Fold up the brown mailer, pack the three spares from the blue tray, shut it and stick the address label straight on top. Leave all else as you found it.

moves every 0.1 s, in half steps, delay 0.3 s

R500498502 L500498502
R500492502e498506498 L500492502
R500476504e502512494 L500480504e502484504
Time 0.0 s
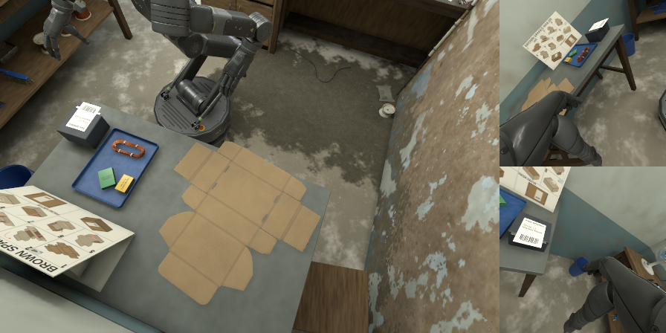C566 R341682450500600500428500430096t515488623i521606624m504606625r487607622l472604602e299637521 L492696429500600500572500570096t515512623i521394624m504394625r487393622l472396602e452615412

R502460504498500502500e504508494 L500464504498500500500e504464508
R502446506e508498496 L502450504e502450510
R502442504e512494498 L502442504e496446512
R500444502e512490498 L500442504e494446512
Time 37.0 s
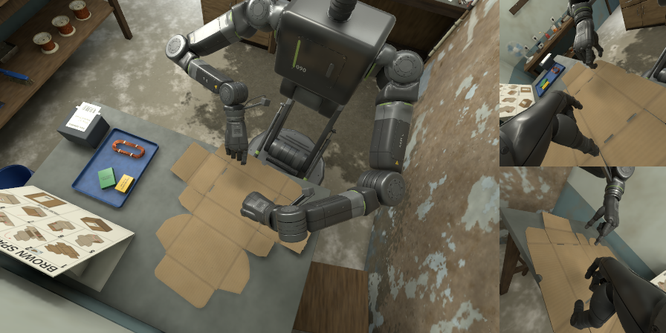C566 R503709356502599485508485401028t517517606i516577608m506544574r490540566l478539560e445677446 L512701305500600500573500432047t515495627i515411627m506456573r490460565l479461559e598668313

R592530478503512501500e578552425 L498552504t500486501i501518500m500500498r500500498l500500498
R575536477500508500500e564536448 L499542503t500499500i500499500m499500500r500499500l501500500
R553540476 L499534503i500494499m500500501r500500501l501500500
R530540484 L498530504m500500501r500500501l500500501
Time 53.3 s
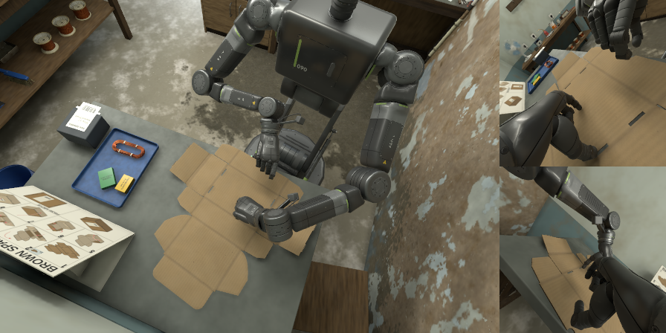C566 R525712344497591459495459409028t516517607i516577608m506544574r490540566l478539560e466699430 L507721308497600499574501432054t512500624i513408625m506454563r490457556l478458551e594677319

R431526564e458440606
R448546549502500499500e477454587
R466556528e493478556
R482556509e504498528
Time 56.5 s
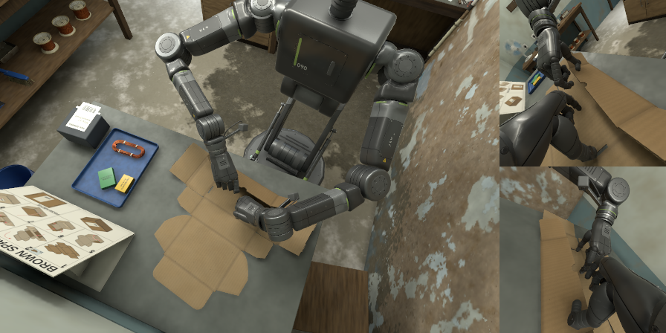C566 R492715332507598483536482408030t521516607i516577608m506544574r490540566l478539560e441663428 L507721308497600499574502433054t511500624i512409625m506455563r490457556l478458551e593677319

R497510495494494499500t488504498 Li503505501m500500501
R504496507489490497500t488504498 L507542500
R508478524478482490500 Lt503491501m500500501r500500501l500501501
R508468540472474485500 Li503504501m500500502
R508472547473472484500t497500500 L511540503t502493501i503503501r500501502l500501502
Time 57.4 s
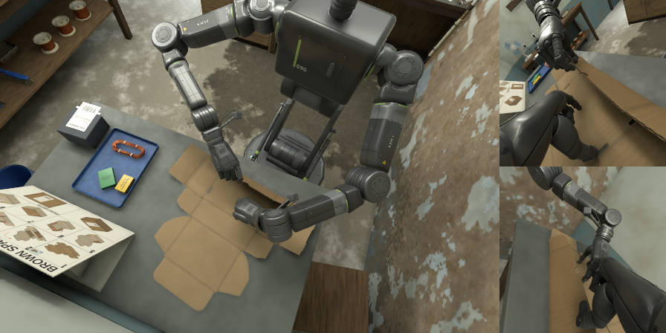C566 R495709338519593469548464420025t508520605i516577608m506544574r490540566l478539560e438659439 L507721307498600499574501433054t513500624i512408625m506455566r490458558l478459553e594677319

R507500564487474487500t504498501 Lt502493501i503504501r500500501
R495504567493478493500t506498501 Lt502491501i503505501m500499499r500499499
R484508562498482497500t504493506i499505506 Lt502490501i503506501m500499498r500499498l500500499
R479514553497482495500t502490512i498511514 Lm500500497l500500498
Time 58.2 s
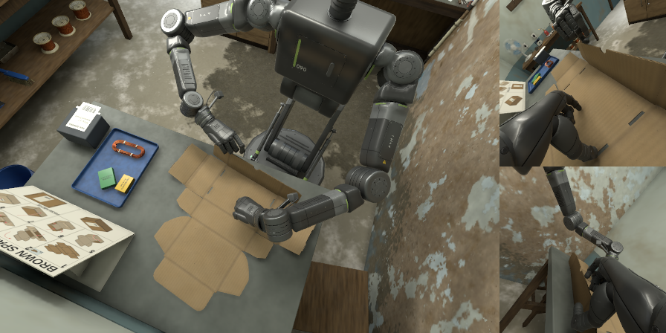C566 R495708362542583463563444445037t515512613i515583615m506544574r490540566l478539560e442665463 L507721307497600499574501433053t513500624i512409625m506456567r490458560l479460554e594677319

R500502496t500498500
hold
Rt499499499i501501500m500500504
Rt500496500i504504500m499504522
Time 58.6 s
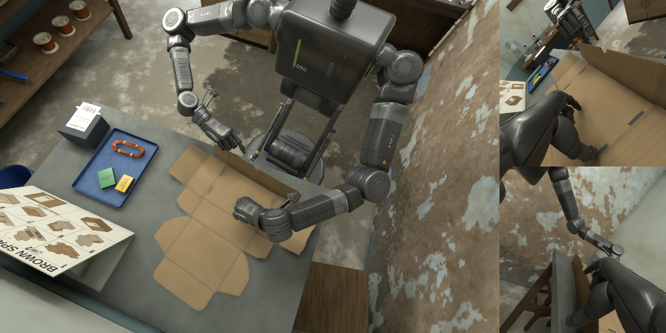C566 R494708364544582463564443448060t516496625i515598625m506544574r490540566l478539560e442666465 L507721307497600499574501433053t512501624i512409625m506456566r490459559l478460553e594677319

Rt500494499i507506499m499527543
Rt501494499i507505499m500552544
Rm501555526
Rm501533507
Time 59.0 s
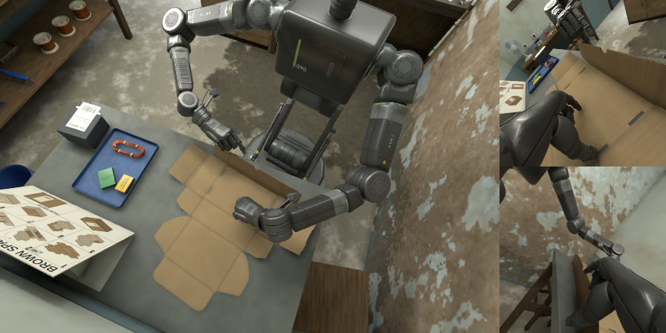C566 R494709364544582463564443448063t515494624i516600625m506543582r490540566l478539560e442666465 L507721307497600499574501433053t513501624i512409625m506456566r490459559l478460553e594677319

Ri501501500m501517500
hold
hold
Rm500501500e507512503
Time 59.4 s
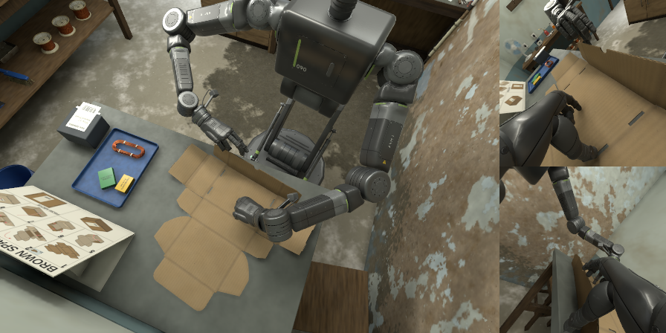C566 R494709364544582463564443448096t515488623i523605624m506600625r490540566l478539560e442666465 L507721307497600499574501433053t513501624i512409625m506456566r490459559l478460553e594677319

Re514528508
Re520540509
Re524544509
R501500497e526546507 Li503504501r500500501
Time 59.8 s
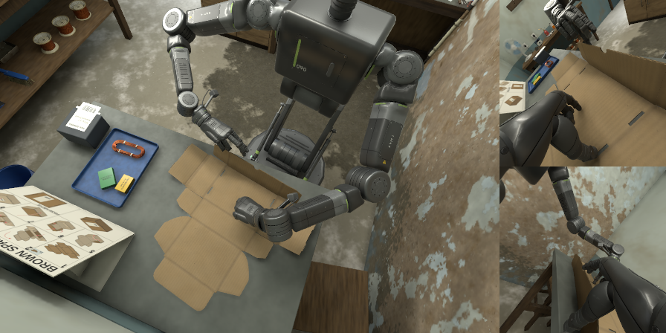C566 R494708364544582463564443448096t515488623i524606624m506606625r490540566l478539560e443667465 L507721307498600499574501433053t513500624i512409625m506456566r490459559l478460553e594677319

Re530550507 Lt503492501m500500501
Re535554504
Re539556502 L508540502
R500500496e543556497
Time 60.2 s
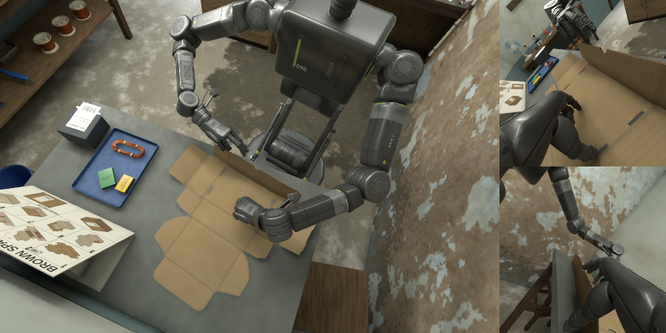C566 R494709364544582463564443448096t516488623i524606624m506606625r490540566l478539560e447675467 L507721307497600499574501433053t513501624i512409625m506456566r490459559l478460553e594677319

Re548558494
Re549554491
hold
hold
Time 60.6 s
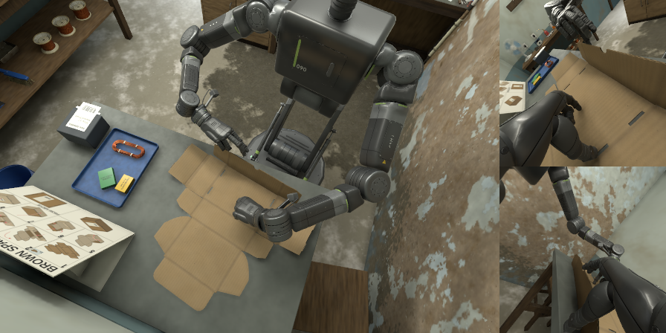C566 R494709364544582463564443448096t516488623i524606624m506606625r490540566l478539560e455687468 L507721307497600499574501433053t513501624i512409625m506456567r490459559l478460554e594677319

hold
R468496480500498500500t500501501i500498501m500498500
R440492460500496500500t499506501i500493501m500493500
R436488443t499505501i500494501m500499500
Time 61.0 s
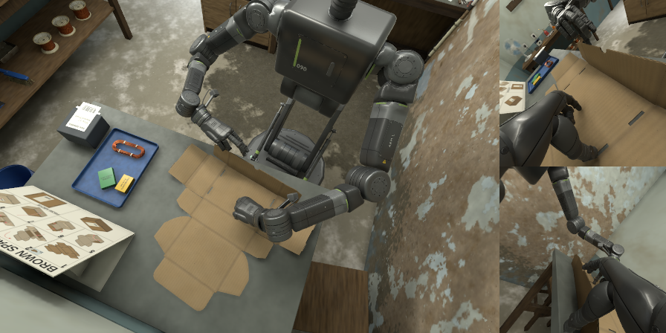C566 R494708364544582463563443448096t516488623i524606624m506606625r490540566l478539560e461694467 L507721307497600499574501433053t513501624i512409625m506456567r490459559l478460554e593677319

R455488436t500511502i500496501m500494500r500500498l501500499
R478490431500502500500t500521503i499492502m500489500r500500497l501500497
R498492428500504500500t500523503i499490502m500487500r500500497
R516500431499504498500t500529501i499486502m500487500r500500497l501500497 Ll500500501
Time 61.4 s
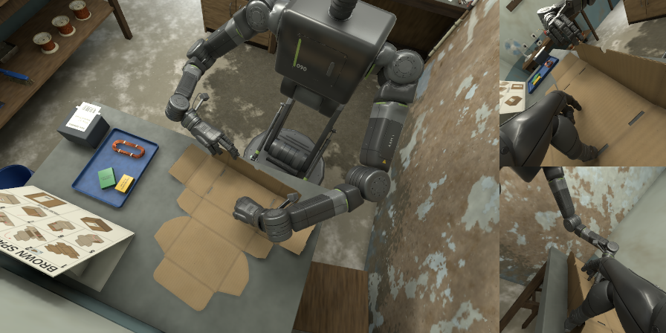C566 R485707358545582464564443449094t515492624i524600625m506602625r490540566l478539560e459693458 L507721307497600499574501433054t513501624i512409625m506456567r490459559l478460554e593677319

R531508441498502497500r500500497l501500497 Lt502492501i503503501
R546516453497502495500t500510497i500495499r500500497
R554520466495502496500t499496498i501501499m500501500r500500497l500500498 L509540504
R557524486495498496500t499487497i501498498m500495500r500501504l500500504
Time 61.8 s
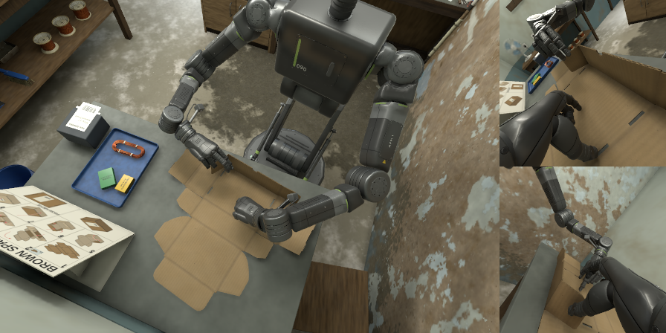C566 R483706344545581463563442448060t516514628i523589628m506589625r490540563l479539557e459695445 L507721307497600499574501433054t513501624i512409625m506456567r490459559l478460554e594677319

R555524501497496495500t499481497i501500498m500499500
R548518513498496497500t500483497l500500504 Li503504501
R541514517499494498500t500488498r500500502l500500502 Lt502492501
R529508517t501493499i500501500m500501500
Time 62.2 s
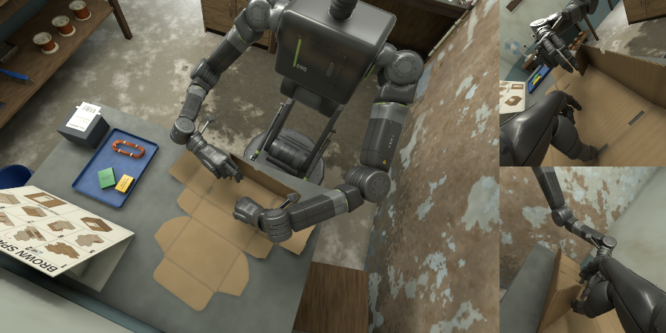C566 R494709338547579461561439450051t515519625i523584627m506585625r490540561l479539555e464699440 L507721307497600499574501433053t513500624i512409625m506456567r490459560l478460554e594677319

R517506513t501497500
R509504506t501500500
R499502498t504502501
R475490483502502499500t506503501
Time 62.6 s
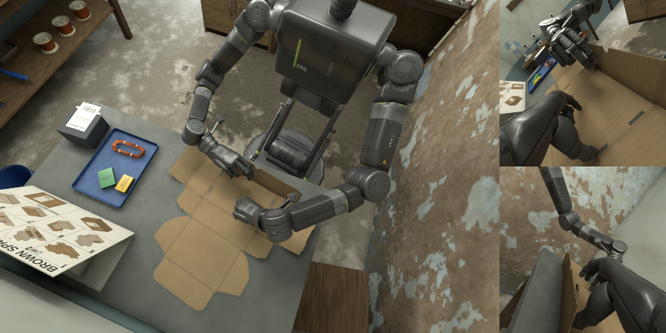C566 R503712341550578462562437453066t514503622i524584625m506584625r490541566l479539559e468702443 L507721307497600499574501433053t513500624i512409625m506456567r490459560l478460554e594677319

R450476470502506499500t506504501
R438462472503508501500t504504500
R439460489502508503500t501504501
R436472514502508503500t499502501
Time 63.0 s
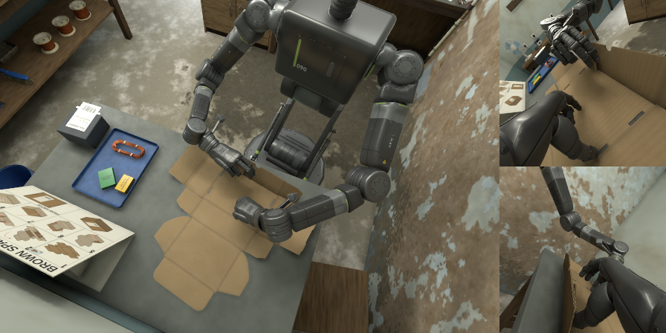C566 R502712341550578462562437453065t514504623i524584625m506584625r490541566l479539560e467702443 L507721307497600499574501433053t513500624i512409625m506456567r490459560l478460554e594677319

R437492539500506500500t498501501
R461500562500504500500
R493498575499504498500e492492585
R529494576
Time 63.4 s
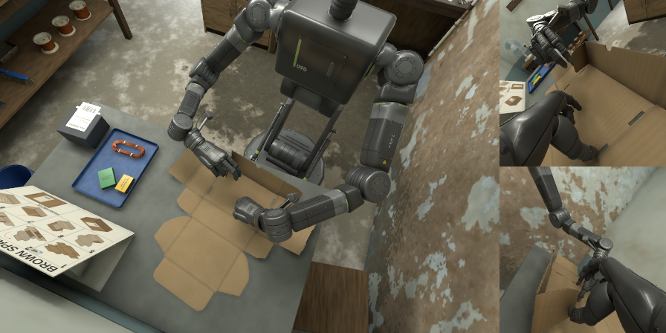C566 R489704339546579460560439449061t517509624i524584625m506584625r490541566l479539560e462697441 L507721307497600499574501433053t513500624i512409625m506456567r490459560l478460554e594677319

R553494563502500499500
R566494523
R558498480
R532500457
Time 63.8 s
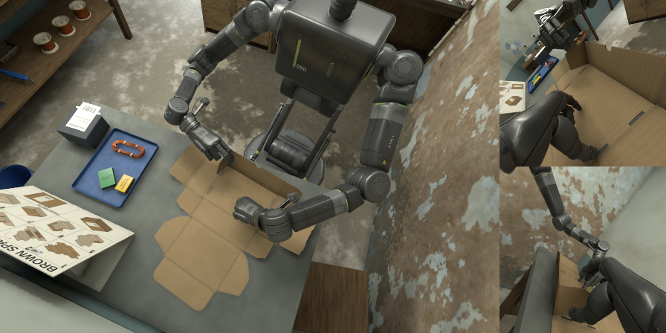C566 R486704354545579458558438447061t515509624i524584625m506584625r490541566l479539560e460696458 L507721307497600499574501433053t513501624i512409625m506456567r490459560l478460554e594677319

R504500453
R490500469t499501500
R494500487
R504502510
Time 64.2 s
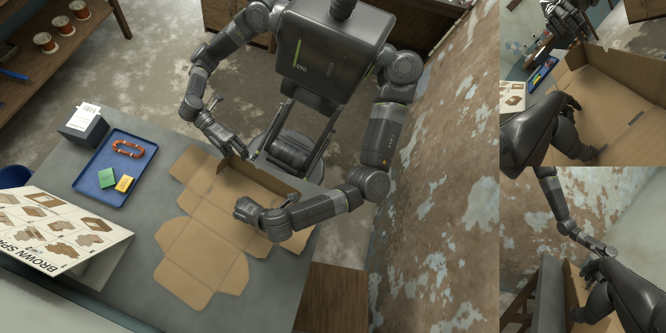C566 R497703354546579459559439447061t516508624i524584625m506584625r490541566l479539560e462697458 L507721307497600499574501433053t512501624i512409625m506456567r490459560l478460554e594677319

R508502524t498501500
R491500534t499501500
R462500533
R432500516t501500500
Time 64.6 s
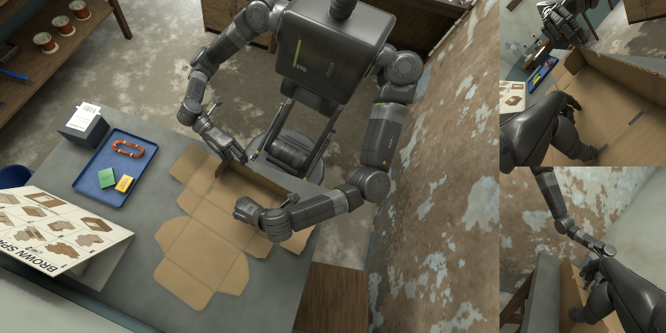C566 R497703351546579459558438447061t515509624i524584625m506584625r490541566l479539560e462698455 L507721307497600499574501433053t513501624i512409625m506456567r490459560l478460554e594677319

R414498490
R409498463501504502500
R411498444501510502500
R421498434503514501500
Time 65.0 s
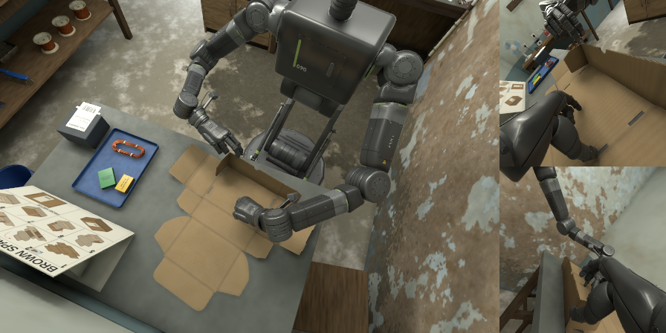C566 R490703358546579459558438447060t514509624i524584625m506584625r490541566l479539560e461695462 L507721307497600499574501433053t512501624i512409625m506456567r490459560l478460554e594677319

R423498425504514502500
R428500422502514503500
R427500421502516503500e487480430
R429504424502518503500e488476432
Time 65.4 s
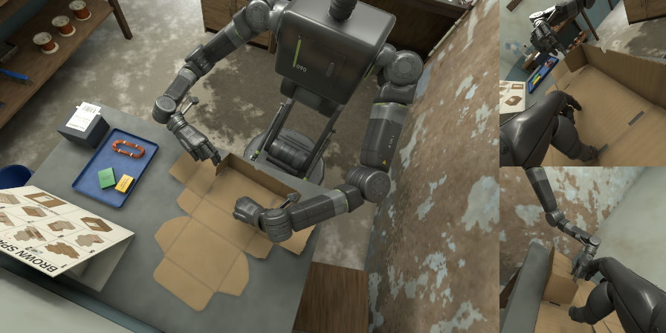C566 R472702348543579456555439444060t515509624i524584625m506584625r490541566l479539560e458694452 L507721307497600499574501433053t513501624i512409625m506456567r490459560l478460554e594677319

R432510425502516503500e493476429
R443530432501510502500
R457550442
R475564464
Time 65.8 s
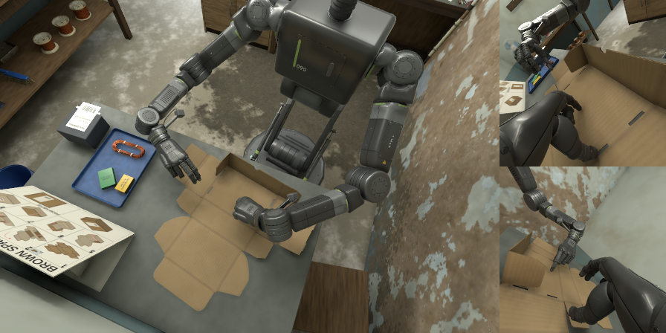C566 R457702333537580454550441437060t515509624i524584625m506584625r490541566l479539560e455690436 L507721307497600499574501433053t513501624i512409625m506456567r490459560l478460554e594677319

R490560480
R504540488501502502500
R513516487
R516504488
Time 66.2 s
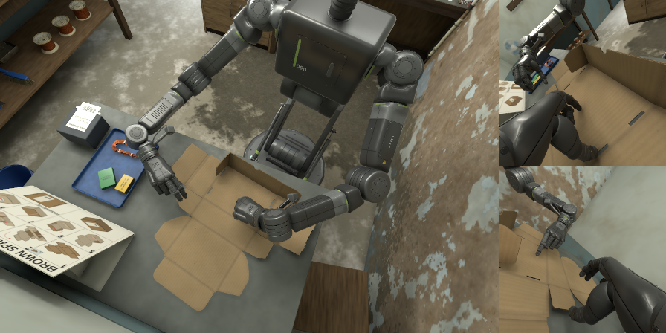C566 R448711321535581453548441435060t515509624i524584625m506584625r490541566l479539560e457687422 L507721307498600499574501433053t513501624i512409625m506456567r490459560l478460554e594677319

R517502489
R514496489
R516490488
R519482486
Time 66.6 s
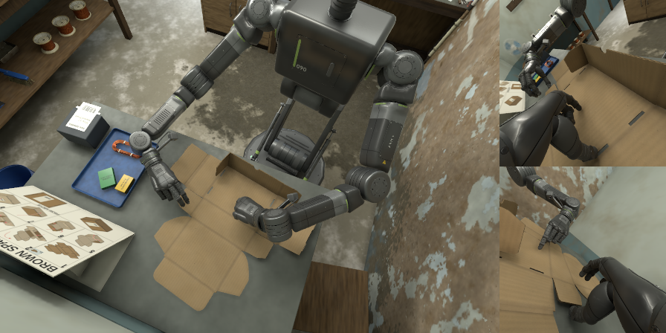C566 R449716319534581453548441434060t515510624i524584625m506584625r490541566l479539560e459688420 L507721307497600499574501433053t513501624i512409625m506456567r490459560l478460554e594677319

R523478484503500501500
R528468480505500504500
R534458474509500506500
R545458467510500508500
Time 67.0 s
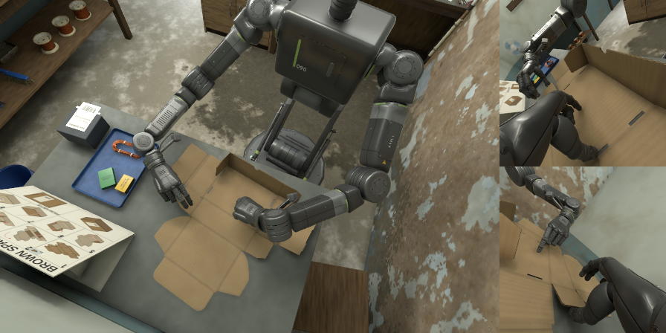C566 R453714317534581453548442434061t515508624i524584625m506584625r490541566l479539560e459689420 L507721307498600499574501433053t513501624i512409625m506456567r490459560l478460554e594677319

R557466460511500507500t500502501
R566488454509500506500e505490471
R566508454508500505500
R557526460508500505500t501503500
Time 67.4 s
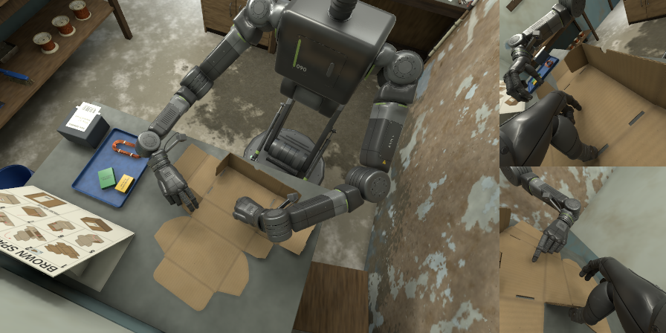C566 R460707313531585457550447431062t515508624i524584625m506584625r490541566l479539560e459687418 L507721307498600499574501433053t513501624i512409625m506456567r490459560l478460554e594677319

R544538468
R531544478504502502500
R519544486504502502500
R509526492t501501499
